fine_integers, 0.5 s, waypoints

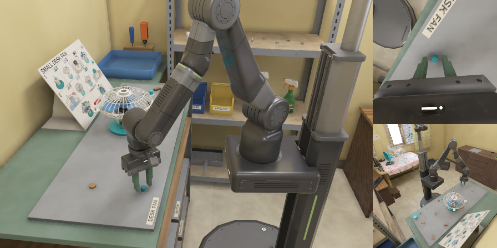R 463 191 886, 0 0 -100, 80 60 -1, 33. Base. Camera 338 989 1578, -1 -86 -51, -100 0 1
46340,19132,88614,-14104,-28045,72,3320,0,0,0

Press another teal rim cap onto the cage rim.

46393,19090,87950,-14128,-28096,-25,20,-1,-9,0
